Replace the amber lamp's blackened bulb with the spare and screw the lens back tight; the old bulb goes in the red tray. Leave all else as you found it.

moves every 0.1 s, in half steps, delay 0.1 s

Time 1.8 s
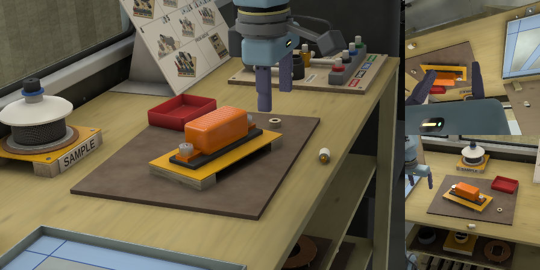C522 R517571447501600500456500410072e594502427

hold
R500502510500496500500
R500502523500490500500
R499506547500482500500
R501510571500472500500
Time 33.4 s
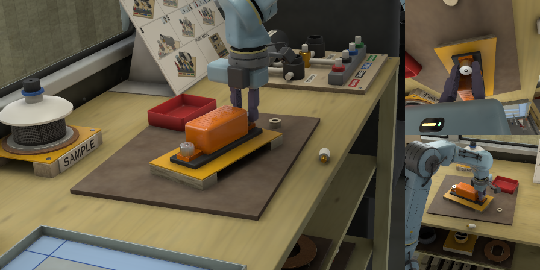C522 R517602519500600500584500445023e562513462

R502500507502446501510
R501500498500510500504
R502500491500572500500
R497500488500602500500
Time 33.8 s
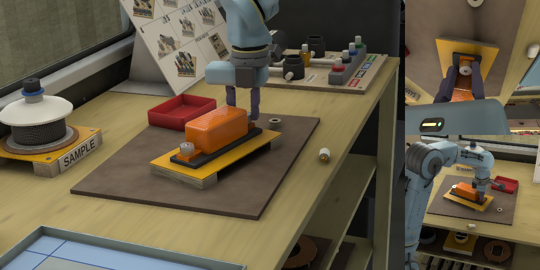C522 R518602520500600500591500459027e564513464

R494500488500604500500
R492500491500594500500
R492498497500574500500
R496500502500524500492
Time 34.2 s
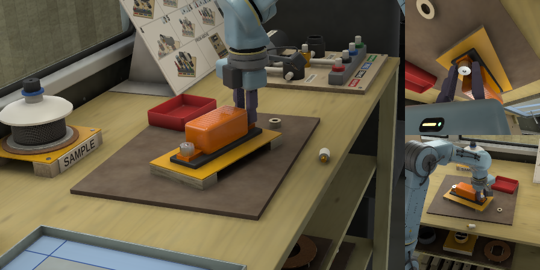C522 R517602517500600500542500409027e561513460

R502500507500456500500
R507500508500410500500
R507500510500396500500
R506500509500396500500
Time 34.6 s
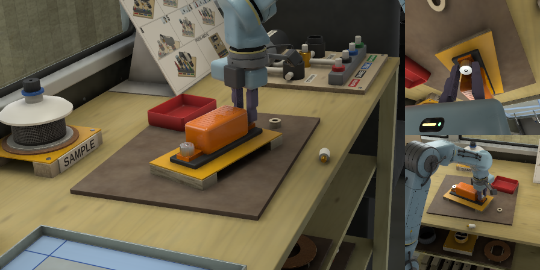C522 R517602518500600500570500429023e562513461

R503500510502414501494
R502500507502438501510
R502500504500464500504
R500500503
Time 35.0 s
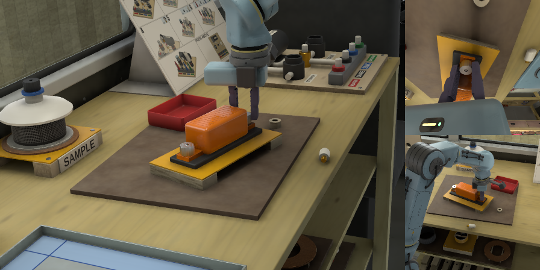C522 R518602520500600500598500478027e565514465

hold
R498500499502508501500e494500491
R500500493500544500500
R500500487500584500500
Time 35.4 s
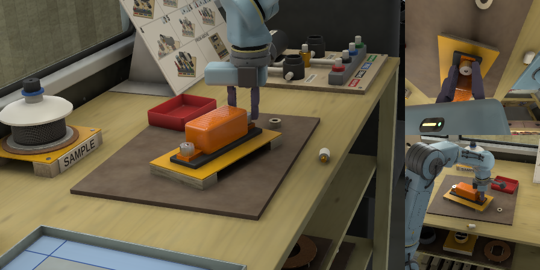C522 R518602520500600500597500475027e565514465

R498500489500604500500
R496500489500604500500
R490500493500594500500
R492498497500574500500
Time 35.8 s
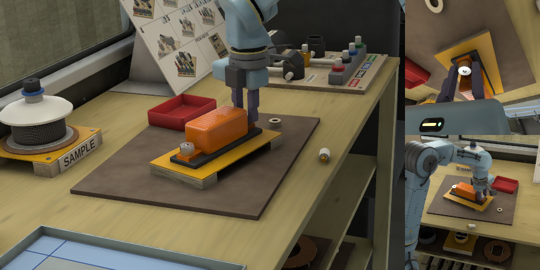C522 R517602518500600500555500416027e562513461

R496500502500524500492
R504500505500456500500
R507500508500410500500
R506500509500398500500
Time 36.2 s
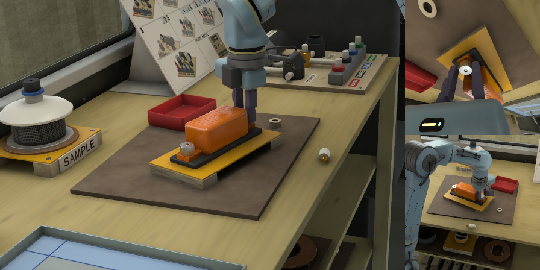C522 R517602518500600500556500417027e561513460

R504500511500398500500
R503500510500418500500
R502500507502440501504
R502500504502466501500
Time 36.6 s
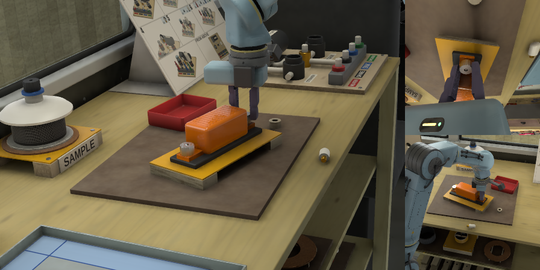C522 R517601520500600500596500470023e564514464

hold
hold
R500500500500508500500
R501500496500544500500
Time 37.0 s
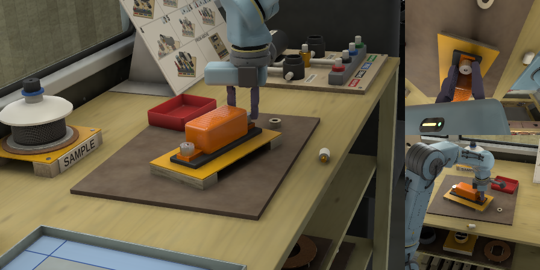C522 R518601520499600500598501479027e565514465

R500500490500584500500
R498500486500600500500
R494500488500604500500
R492500491500592500500e476500482
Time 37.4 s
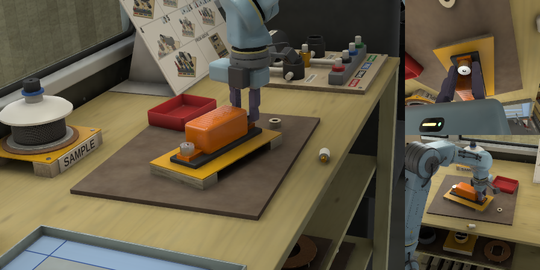C522 R517602518500600501569500428027e563513462

R491500496499576502500
R496500502500524500491
R504500508500454500500
R507500508500410500500
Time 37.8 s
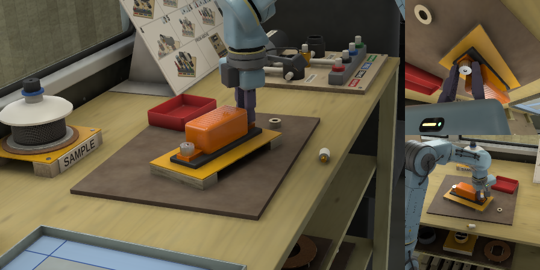C522 R516601518500600501541500409023e560513459

R506500509500396500500
R504500508501398498500
R502500507501416498495
R501500506500438500500
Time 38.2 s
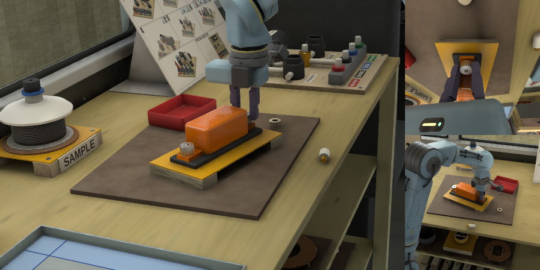C522 R517601520500600501591500459022e563513463

R500500503500464500500
hold
R500500500
hold
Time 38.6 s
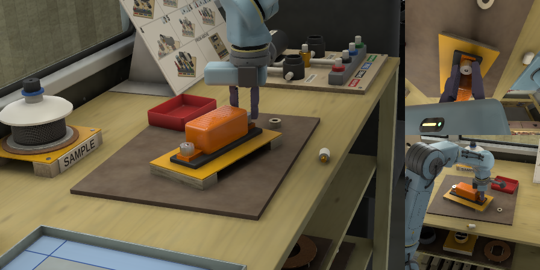C522 R518601520500600500598500480022e565513465

hold
R500500500500500500510
R500500500500500500505
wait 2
R500500497500524500500
